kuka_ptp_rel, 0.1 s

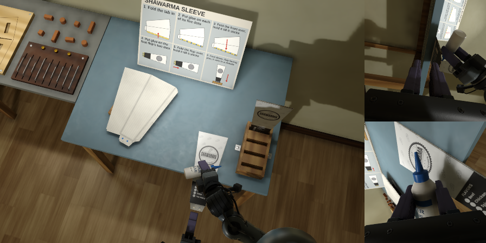R joints 13 13 -58 98 28 -58 -65, 494 17 835, 69 18 -70, -70 -9 -71, 39. L joints -4 18 -79 71 68 16 -55, 337 56 753, 96 -27 0, 0 0 100, 20. Torso joints 458. Base. Camera 214 98 2091, 35 -1 -94, -3 -100 0

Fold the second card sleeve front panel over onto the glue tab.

R: PTP_REL {A1 0.01, A2 -0.12, A3 -0.35, A4 -0.87, A5 0.22, A6 0.61, A7 -0.14}
R: GRIP(1.0)
L: PTP_REL {A1 0.21, A2 -0.01, A3 -0.18, A4 0.27, A5 -0.02, A6 -0.35, A7 -0.20}
SET_torso({t1 -1.0})
